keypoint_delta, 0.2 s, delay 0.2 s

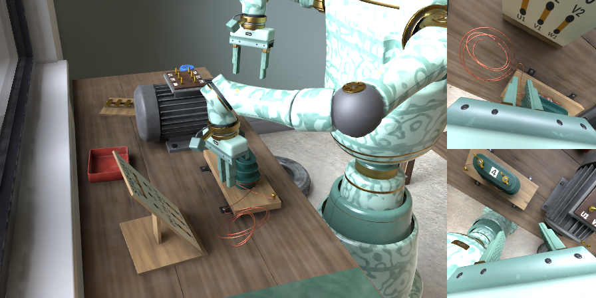R 73 456 1232, -5 100 -9, -88 0 47, 70. L 12 597 910, 7 100 3, -57 2 82, 17. Base. Camera 716, 0 49 87, 100 0 0

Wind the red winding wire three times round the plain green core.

R500500500 L500554503498501501500501502 B500500500
